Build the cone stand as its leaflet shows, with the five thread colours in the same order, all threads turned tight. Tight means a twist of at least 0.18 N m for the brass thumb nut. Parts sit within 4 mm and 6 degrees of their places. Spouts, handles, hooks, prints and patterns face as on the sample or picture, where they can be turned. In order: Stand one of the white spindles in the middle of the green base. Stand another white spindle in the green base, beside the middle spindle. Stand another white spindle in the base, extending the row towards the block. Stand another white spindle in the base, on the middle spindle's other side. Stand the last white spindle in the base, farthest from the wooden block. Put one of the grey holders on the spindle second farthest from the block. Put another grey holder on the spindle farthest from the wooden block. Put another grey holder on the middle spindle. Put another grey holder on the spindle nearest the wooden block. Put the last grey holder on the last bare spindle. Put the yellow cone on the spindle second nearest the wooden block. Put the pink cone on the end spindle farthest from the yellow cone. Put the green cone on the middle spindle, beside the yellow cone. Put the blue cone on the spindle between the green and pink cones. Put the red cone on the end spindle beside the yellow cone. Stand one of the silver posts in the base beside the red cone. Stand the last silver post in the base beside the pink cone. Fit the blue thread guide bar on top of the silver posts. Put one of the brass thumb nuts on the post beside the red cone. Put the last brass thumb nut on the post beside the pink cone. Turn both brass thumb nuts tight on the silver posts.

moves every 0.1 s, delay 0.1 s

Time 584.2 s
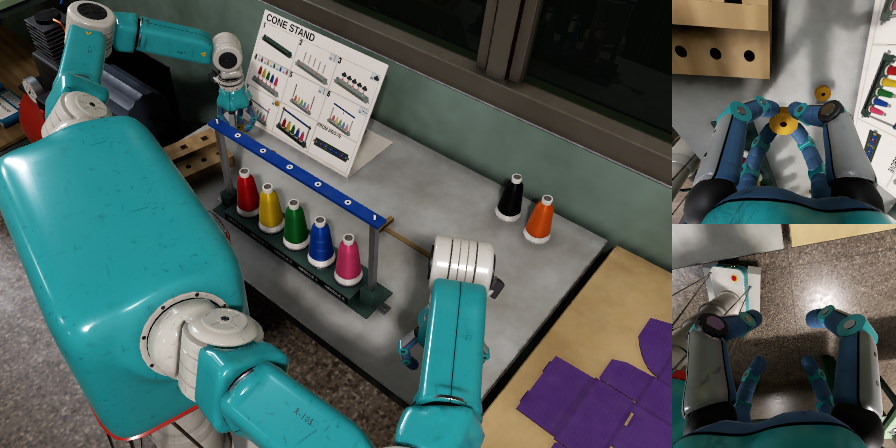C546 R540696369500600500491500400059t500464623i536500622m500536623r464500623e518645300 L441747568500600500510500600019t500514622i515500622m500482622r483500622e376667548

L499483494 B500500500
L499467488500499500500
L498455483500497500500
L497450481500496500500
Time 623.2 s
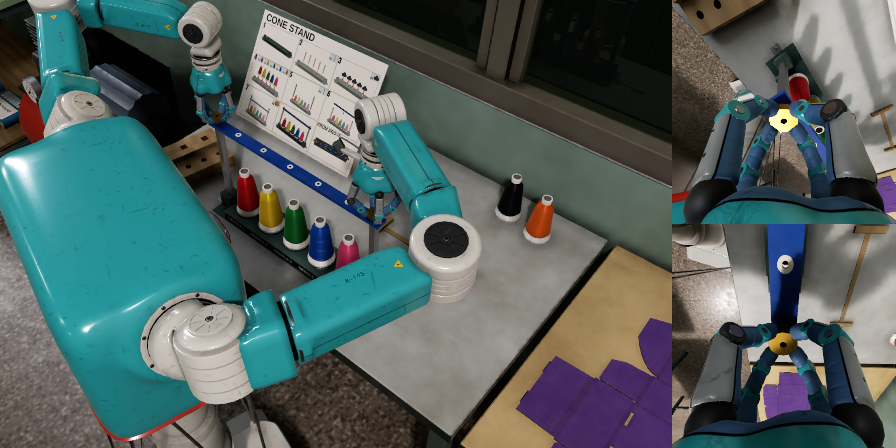C546 R521708457500600500599500486021t500482622i517500622m500516622r483500622e539661388 L437709531500600499569501573020t500516622i516500622m500483622r483500622e366651544

R499498500500554499500t500515492i477500487m500480488r523500486 L499498499501554499500
R500498499500554499500t500516492m500479488r524500486 L499498499501555500500
R499498500500554500500t500516491i476500486m500478487r525500485 L499498500501555500500
R499498500500554500500t500517491i476500485 L499498500500554500500
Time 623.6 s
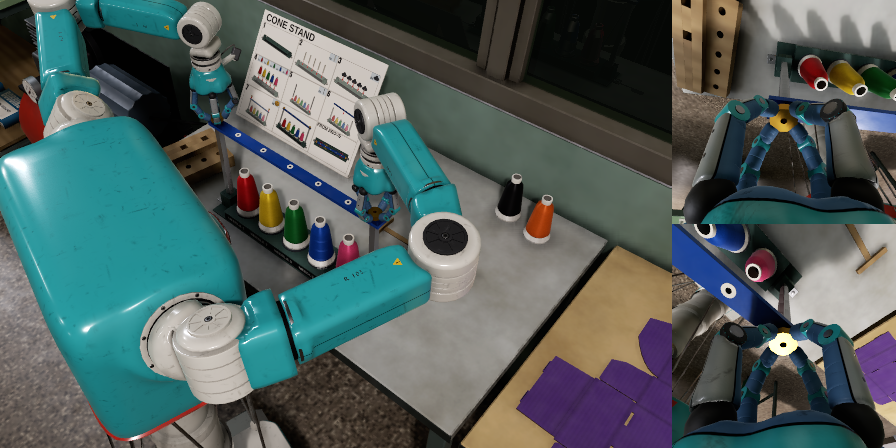C546 R521708458500600500558500419021t500483622i517500622m500516622r483500622e539660388 L437709531500600500600500499020t500516622i516500622m500483622r483500622e366651543

R499498499500554499500m500477486r526500484 L499498500500554500500
R499498499500554499500t500517490i475500484 L499498499501554500500
R499498499500554499500t500518490i474500484 L499498499501554500500e500499500
R499498499500555499500i474500483m500476485r527500483 L499498499501555500500
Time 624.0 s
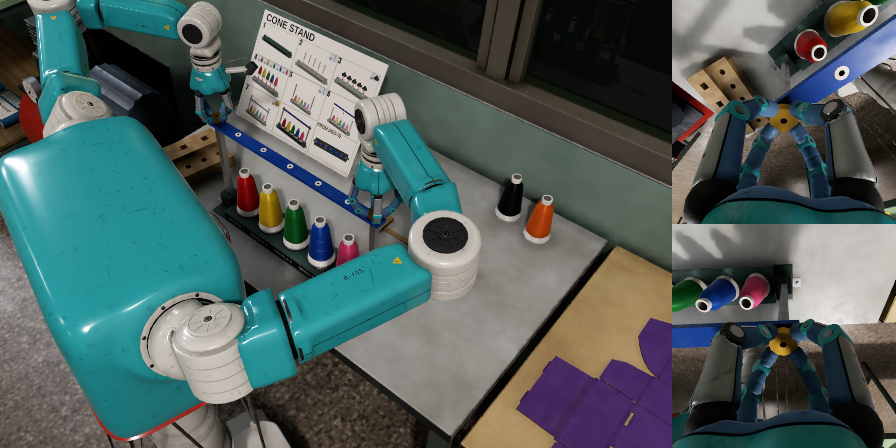C546 R521708458500600500481500402020t500483622i517500622m500516622r483500622e539659388 L437709531500600499568500427020t500516622i516500622m500483622r483500622e366652544

R499498499500555499500t500519489i473500482m500475484r528500482 L499498500501555500500
R499498500500554500500 L499498500500554500500
R499498500500554500500 L499498500500554500500
R499498500500554499500t500520488i472500481m500474483r529500481e500501500 L499498499501554500500
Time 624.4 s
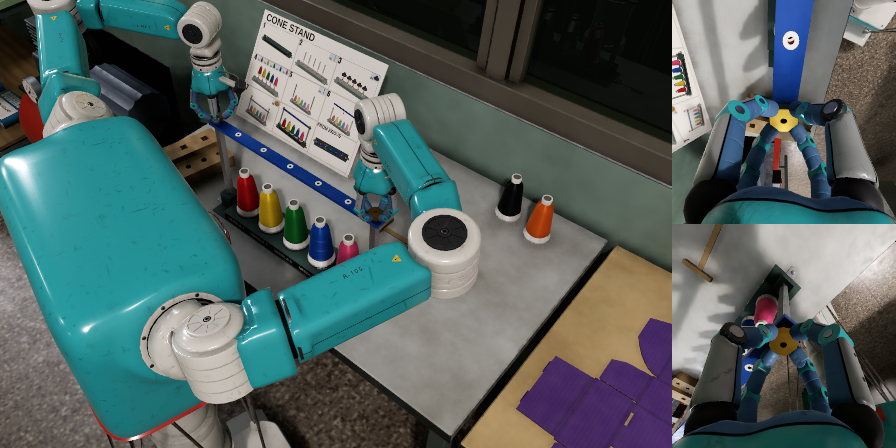C546 R521708458500600500415500447020t500483622i517500622m500516622r483500622e538658388 L437709531500600499493499400020t500516622i516500622m500483622r483500622e366652544

R499498499500554499500i471500480m500473482r529500480 L499498499501555500500
R499498499500554500500r530501480 L499498499501555500500
R499498499500555500500t500521487r530501479 L499498500500554500500
R499498500500555500500 L499498500500554500500e501497499
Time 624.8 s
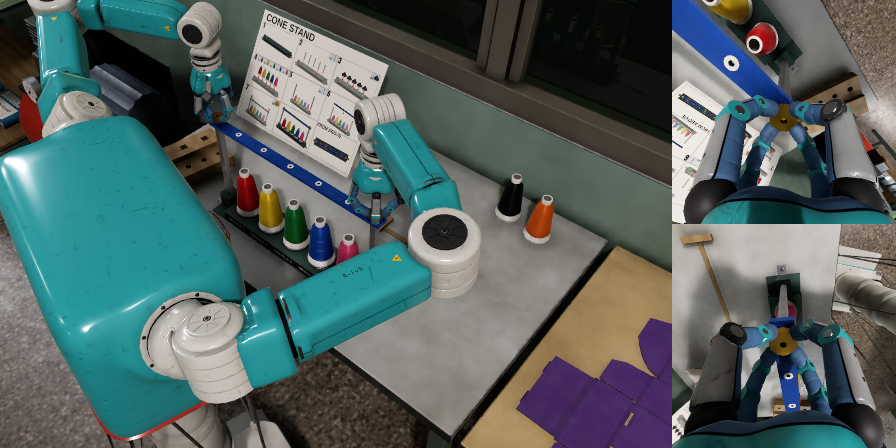C546 R521708458500600500403500526020t500483622i517500622m500516621r483500622e538657387 L437709531500600499423500437020t500516622i516500622m500483622r483500622e366653544

R499498500500551500500 L500498499501550500500
R499498499500531500500 L500498499501532499500
R499498499500511500500
L499498500500502500500
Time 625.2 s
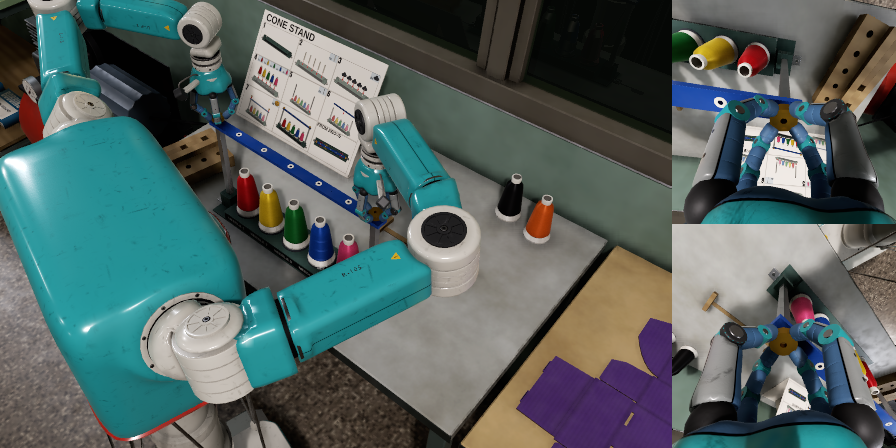C546 R521708458500600500427500568020t500483622i517500622m500516621r483500622e538657387 L437709531500600499402500480020t500516622i516500622m500483622r483500622e366652544

hold
L499498499
Rt500516491i476501486m500479487r524501486 Lt500485492i477500486m500522487r523500486
R499498500500499500500t500506497i491500496m500492496r509500496 L499498499500498500500t500495497i491500496m500508496r508500496
R499498500500494500500t500499500i501500500m500501500r499500500 L499498500500494500500t500501500i501500500m500499500r499500500
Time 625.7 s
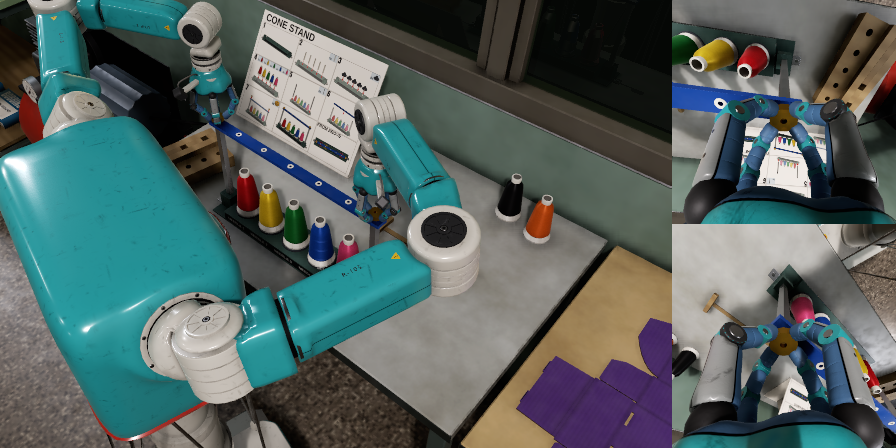C546 R521708458500600500427500568020t500483622i517500622m500516622r483500622e538657387 L437709531500600499402500480020t500516622i516500622m500482622r483500622e366652544

R499498499500475500500t500498500i502500500m500502500r498500500 L499498500500476500500t500502500i502500500m500498500r498500500
R499498499500456500500t500497500i503500500m500503500r497500500 L499499499500456500500t500503500i503500500m500497500r497500500
R500499499500448500500t500497500i503500500m500503500r497500500 L499499499500448500500t500504500i503500500m500497500r497500500
R500499500500447500500i503500500m500503500 L499499500499446500500i503500500m500497500r497500500
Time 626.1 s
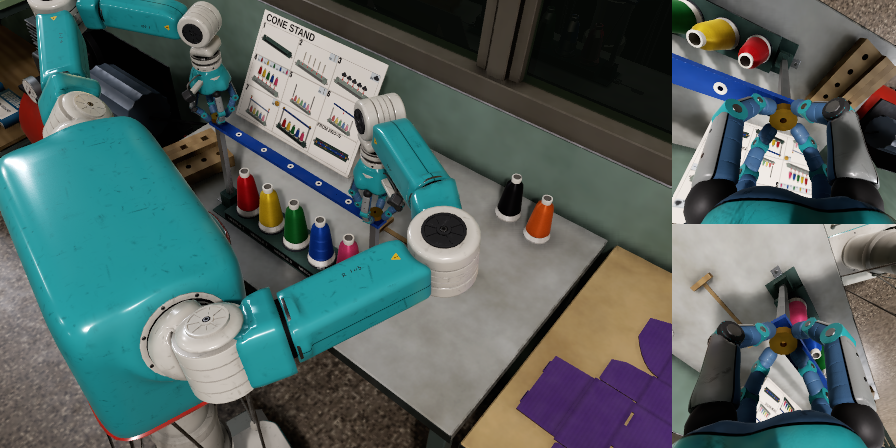C546 R521708458500600500404500529027t500479622i520500623m500519622r480500623e538657388 L437709531500600500421500439027t500519622i520500622m500479623r480500622e366652544

R499499500500446500500 L499499500499446499500t500501500
R499499499500445501500t500499500i503500500m500502500r498500500 L499499499500446500500t500501500i502500500
R499499499500446501500t500498500m500502501r498500500 L499498499500446500500t500502500i502500500m500499500r498500500
R500499500500446500500i502500500m500503501r498500500 L500499499500445500500i502500500m500499500
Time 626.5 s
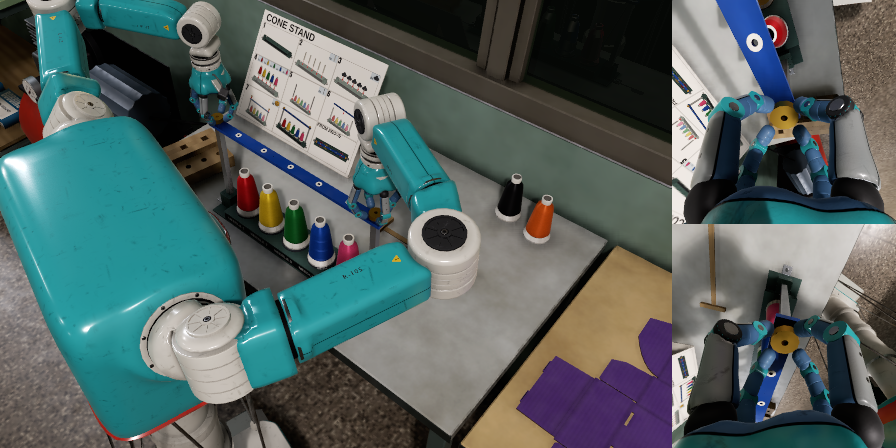C546 R521708457500600500414500450031t500477622i523500623m500522622r478500623e539659388 L437709531500600500490500401032t500522622i522500623m500477623r478500622e366652544

R499499500500446500500t500498501 L500499500499445500500
R499498499500446500500i501500500r498500500 L499499500499446500500t500501501
R499498499500446500500 L499498499500446500500t500501501i501500501m500499501r499500501
R499498499500445501500 L499498499500446500500t500501501e500496499
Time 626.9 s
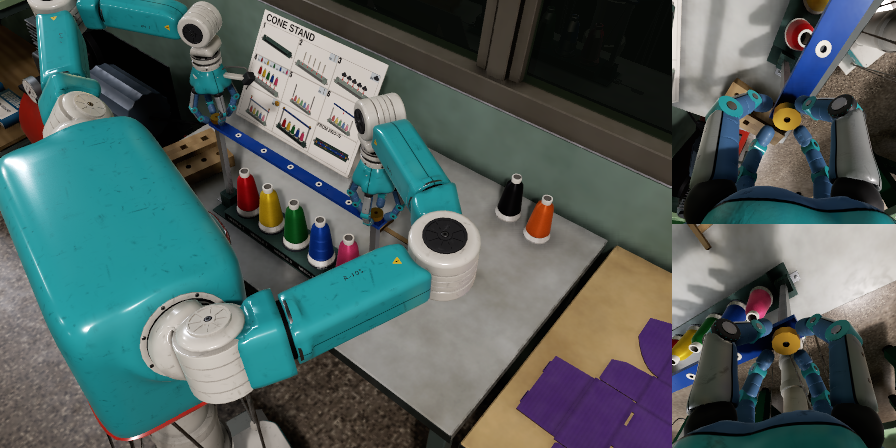C546 R521708457500600500477500403036t500475623i524500623m500524623r476500623e539660388 L437709531500600499566499425034t500524623i524500623m500476623r476500622e366652544

R499499500500446501500 L500499500500446500500m500499500
R500499500500446500500 L500499500500445500500
R500499500500446500500 L499499499499445499500
R499499499500446501500 L499498499499446499500
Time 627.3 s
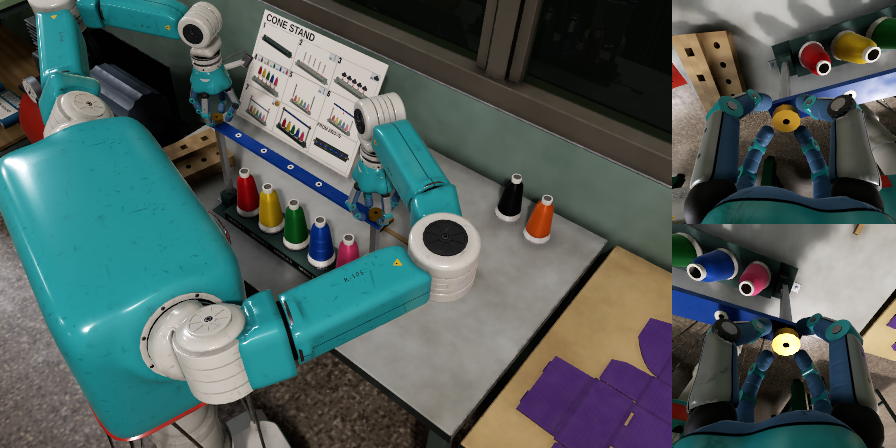C546 R521708458500600500556500417036t500475623i524500623m500524623r475500623e538661388 L437709531500600500600500497036t500525623i525500624m500475623r475500623e366651543

R499499499500446501500 L499498499500446500500
R499498499500446500500 L500499500500446500500
R500498500500446500500 L500499500499446500500
R499498500500446501500 L499499500499446500500
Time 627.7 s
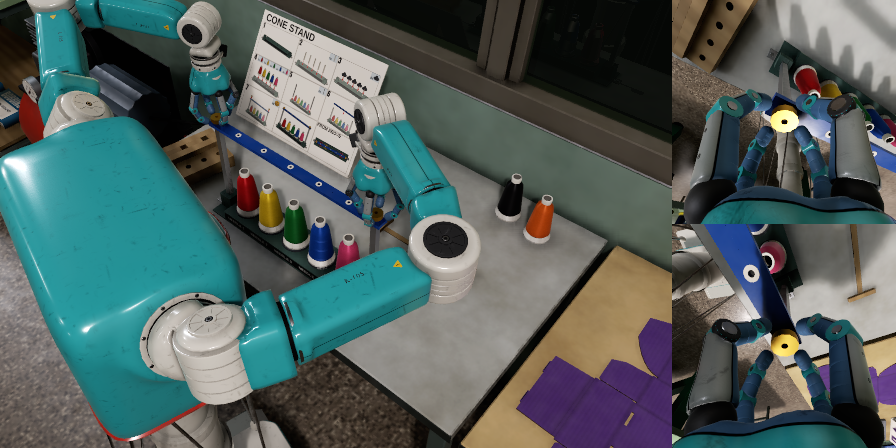C546 R521708457500600500599500483036t500475623i524500623m500524623r475500623e539661388 L437709531501600500570500571036t500525623i525500624m500475623r475500623e366651543

R499499499500446501500 L499499499500446500500
R499499499500445501500 L499499499500446500500e500496499
R500499500500445500500 L499498499499446500500
R500498500500446500500 L499498500499445500500
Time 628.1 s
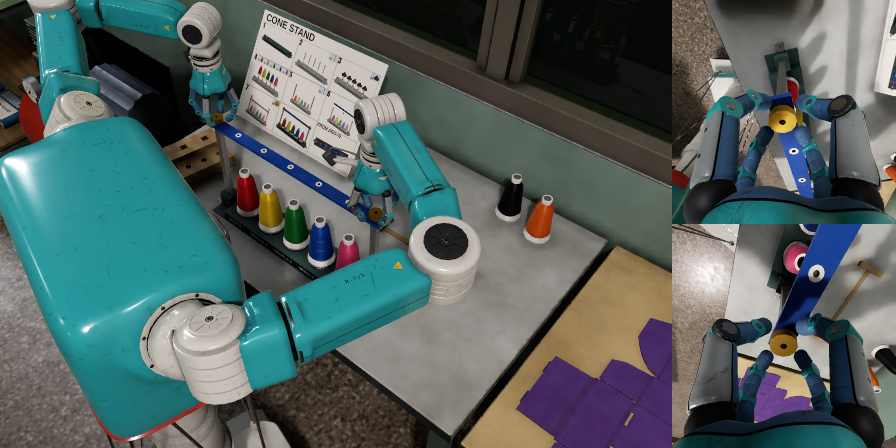C546 R521708457500600500579500561036t500475623i524500623m500524623r475500623e539662388 L437709531500600500497500600036t500525623i525500624m500475623r475500623e366650543

R499498499500446501500 L499499500499445500500
R499499499500450501500 L500499499500450500500
R499499499500468500500 L500498499500469500500
R499499500 L499498500500489500500
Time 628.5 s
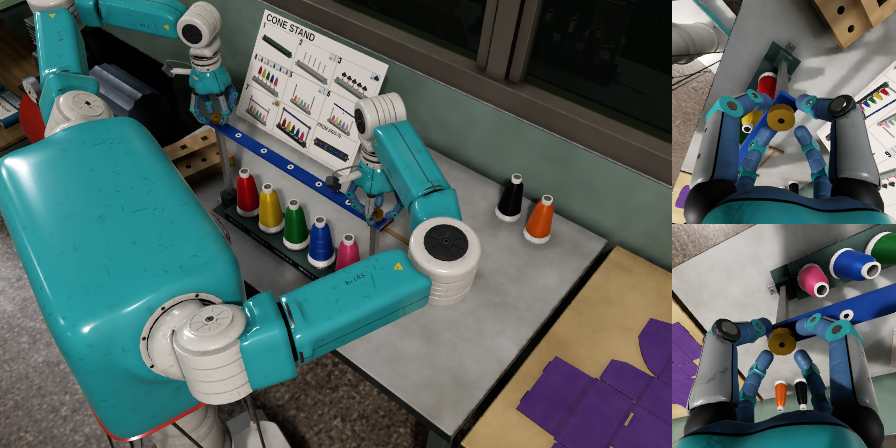C546 R521708457500600500517500599036t500475623i524500623m500524623r475500623e539663388 L437709531500600500429500571036t500525623i525500624m500475623r475500623e366650543

L499499500
hold
hold
hold
hold
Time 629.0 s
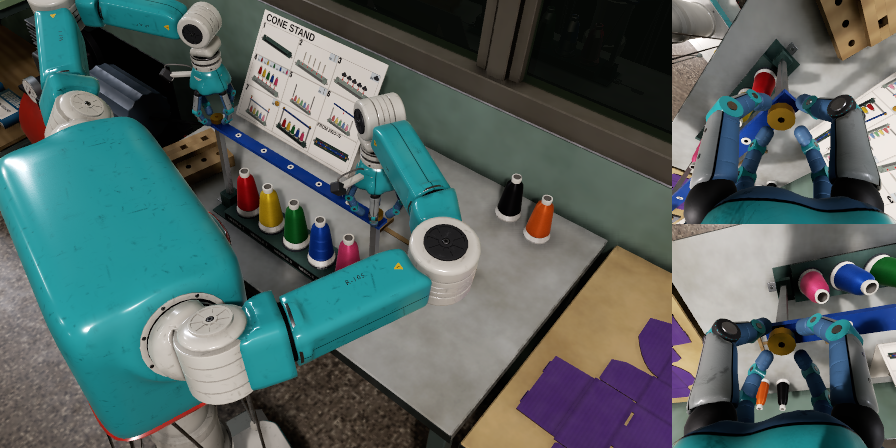C546 R521708458500600500513500599036t500475623i524500623m500524623r475500623e539663388 L437709531500600500426500567036t500525623i525500624m500475623r475500623e366650543

R500499499
hold
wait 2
R499498500500501500500t500506499i496500500m500496500r508500500 L499499500500501500500t500495500i494500500m500504500r506500500
R499498500500506500500r510500500 L499498500500506500500
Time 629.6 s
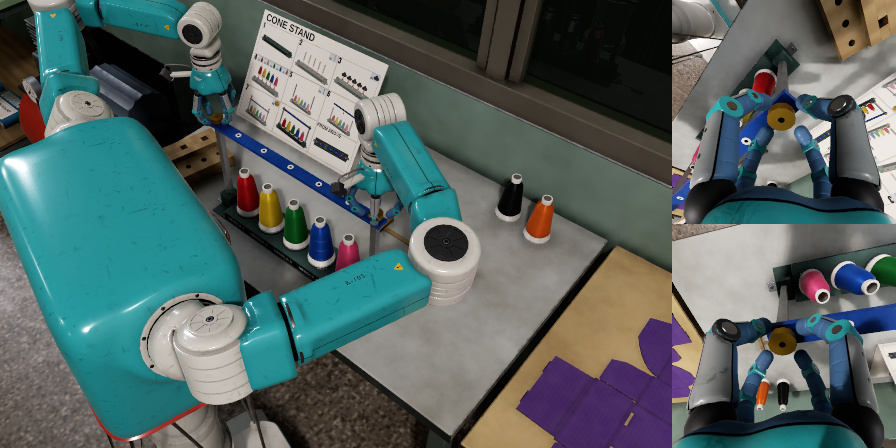C546 R521708458500600500513500599034t500476623i524500623m500524623r476500623e539663388 L437709531500600500427500568035t500524623i524500624m500476623r476500623e366650543

R499498500500524500500t500505500m500496500r505500500 L499498499500524500500t500495500i494500500m500504501r506500500
R499498499500543499500t500500501i496500500m500495500r500500499 L499499499500543500500t500495500i494500500m500504501r506500500
R499498499500552499500i496500500 L500499499501552500500m500505500
R500499500501554499500t500498500i496500500m500496500r499500500 L500499500501554500500t500496498i493500497m500506497r507500497
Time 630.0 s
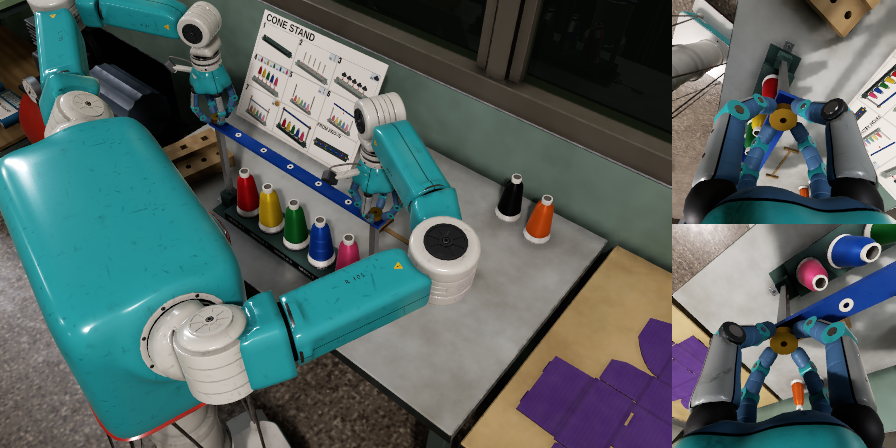C546 R521708457500600500563500578026t500480624i519500623m500519623r480500623e539662388 L437709531500600499473501596024t500517623i519500624m500480624r482500624e366651543

R500499500501554500500t500505498i495500498m500495498r505500498 L499499500501554500500t500489494i481500490m500518491r518500490
R499499499500554500500t500515493i484500491m500483490r519500491 L499499500500554500500t500484490i474500483m500524485r525500484
R499499499500555500500t500523488i473500483m500473482r530500483 L499498499500555500500t500487493i477500486m500521488r522500487e500496499
R499498500500555499500t500524486i471500480m500471479r532500479 L499498499501555500500t500487493i477500486m500521488r523500487
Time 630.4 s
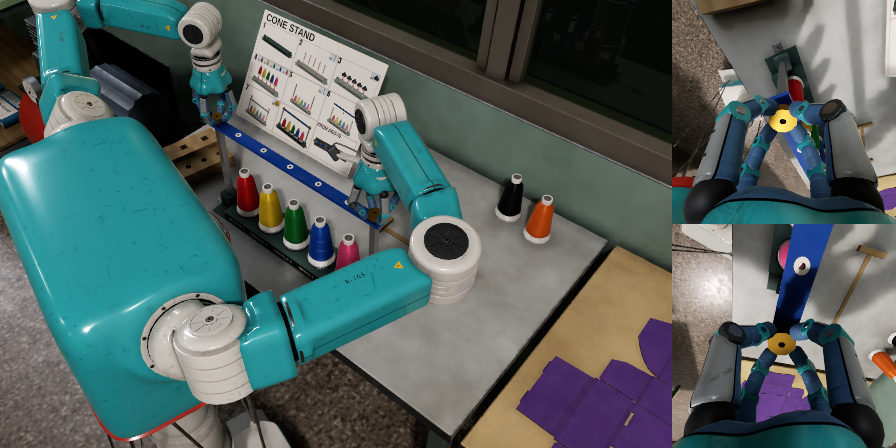C546 R521708458500600500600500507021t500481623i516500621m500516621r481500622e539662388 L437709531500600499552501586020t500516622i517500623m500482622r483500623e366651543

R499498499500554499500i474500482m500473481 L499498499501554499500t500485491i474500484m500524486r525500484
R499498499500554499500i475500483m500474482 L499498500500554500500t500484491i474500483m500525485r526500483
R499498499500554499500 L499498500500554500500
R499498500500554499500 L499498499501554500500i473500483
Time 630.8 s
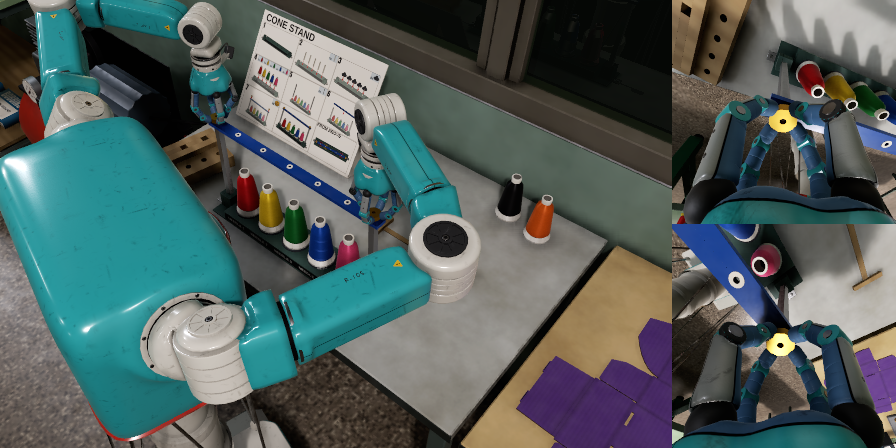C546 R521708458500600500574500432020t500481623i515500621m500515621r481500622e539661388 L437709531500600499598500521020t500515622i517500623m500482622r484500623e366651543

R499498500500554499500 L499498499501554499500
R499498499500555499500 L499498499501555500500
R499498499501554499500 L499498500501555500500
R499498500500554499500 L499498500500554500500
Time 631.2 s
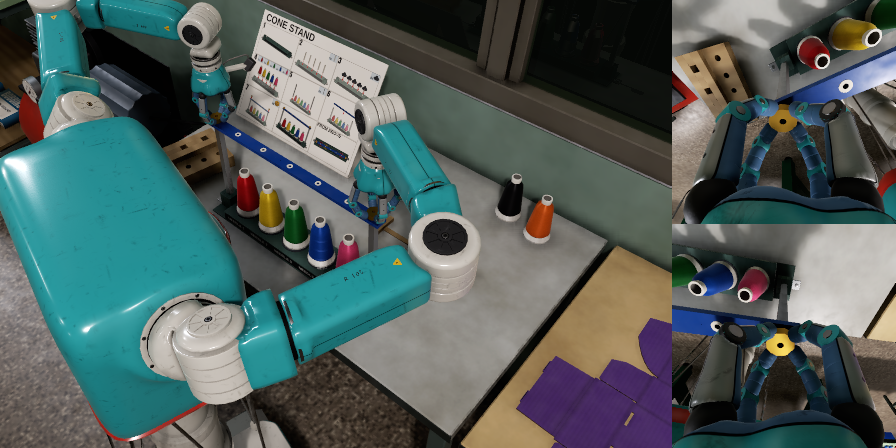C546 R521708457500600500501500400020t500481623i515500621m500515621r481500622e539660388 L437709531500600500582500443020t500515622i517500623m500482622r484500623e366652544

R499498500500555499500 L499498500500554500500
R499498500500554499500i476500484m499474483 L499498500501554500500
R499498499500554500500 L499498499501555500500
R499498499500555500500 L499498499501555500500e499499500
